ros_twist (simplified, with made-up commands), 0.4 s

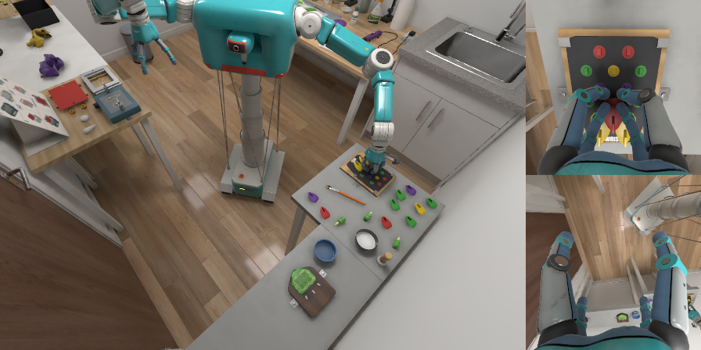R 409 -234 438, 0 0 -100, 0 100 0, 126, tips 0 -73 123, 72 0 123, 0 72 123, -72 0 123. L 411 653 40, 11 16 -98, 98 15 13, 18, tips 0 16 123, 16 0 123, 0 -15 122, -15 0 122. Base. Camera 1145 316 965, -54 -11 -83, -22 98 1

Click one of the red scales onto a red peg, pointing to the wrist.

right_twist: {linear: {x: -0.001, y: 0.000, z: 0.000}, angular: {x: 0.00, y: 0.00, z: 0.00}}
right_gripper: {position: 0.126}
right_thumb: {thumb_x: 0.000, thumb_y: 0.000, thumb_z: 0.000}
right_index: {index_x: 0.000, index_y: 0.000, index_z: 0.000}
right_middle: {middle_x: 0.000, middle_y: 0.000, middle_z: 0.000}
right_ring: {ring_x: 0.000, ring_y: 0.000, ring_z: 0.000}
left_twist: {linear: {x: -0.001, y: 0.000, z: -0.042}, angular: {x: 0.00, y: 0.00, z: 0.00}}
left_gripper: {position: 0.019}
left_thumb: {thumb_x: 0.000, thumb_y: 0.000, thumb_z: 0.000}
left_index: {index_x: 0.000, index_y: 0.000, index_z: 0.000}
left_middle: {middle_x: 0.000, middle_y: 0.000, middle_z: 0.000}
left_ring: {ring_x: -0.002, ring_y: 0.000, ring_z: 0.002}
cmd_vel: {linear: {x: 0.000, y: 0.000}, angular: {z: 0.000}}
